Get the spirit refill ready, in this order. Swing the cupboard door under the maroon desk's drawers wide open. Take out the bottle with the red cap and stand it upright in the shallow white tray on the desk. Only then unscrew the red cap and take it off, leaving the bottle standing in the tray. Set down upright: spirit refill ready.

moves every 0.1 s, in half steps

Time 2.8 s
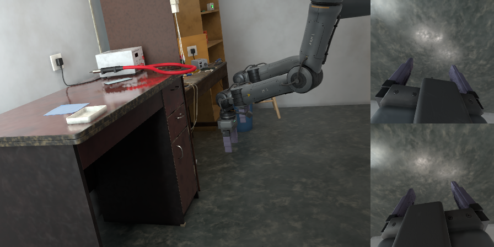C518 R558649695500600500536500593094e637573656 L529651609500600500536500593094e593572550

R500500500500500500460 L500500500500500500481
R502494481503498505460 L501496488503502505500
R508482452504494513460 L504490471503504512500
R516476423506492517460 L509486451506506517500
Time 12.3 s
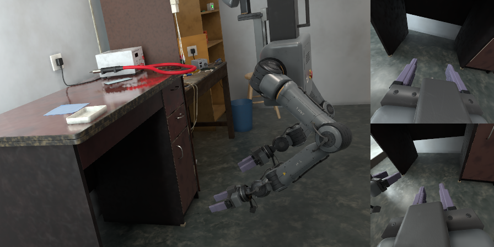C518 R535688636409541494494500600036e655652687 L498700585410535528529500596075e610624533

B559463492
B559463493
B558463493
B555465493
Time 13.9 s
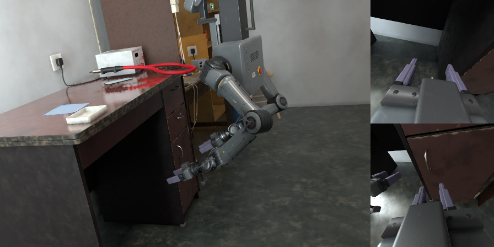C518 R493688706409540500500500600036e614652753 L452700657412535533535500594075e560624602

hold
hold
hold
hold
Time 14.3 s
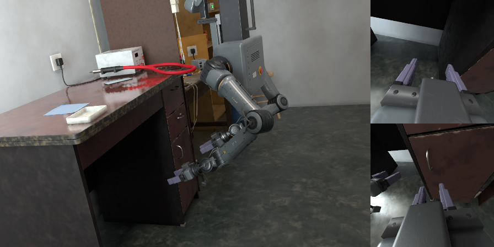C518 R494688705409541500500500600036e614652753 L453700656412535533535500594075e560624602

hold
hold
hold
Re493506508
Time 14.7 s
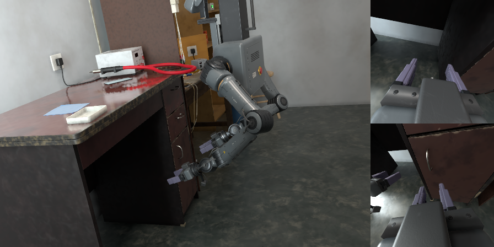C518 R494688705409541500500500600036e614652753 L453700656412535533535500594075e560624602

Re477516525
Re463522538
Re456522542
Re454522538
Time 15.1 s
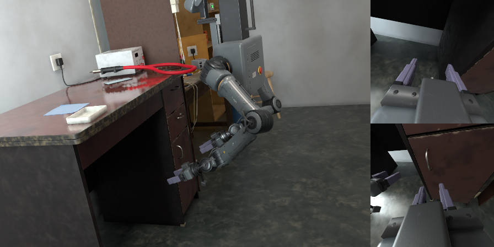C518 R493688705409540500500500600036e607656760 L453700657412535533535500594075e560624602

Re451520535
R490502498500502500500e453514518
R469502495500506500500e460508486
R445500493500512500500e457506459
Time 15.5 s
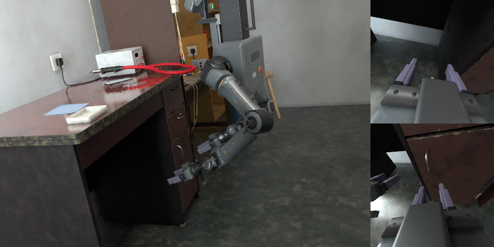C518 R489689705409540503503500600036e597659763 L453700657412535533535500594075e560624602

R427500491499516498500
R418500491499514498500
R420502495500512500500
R431502500500508500500
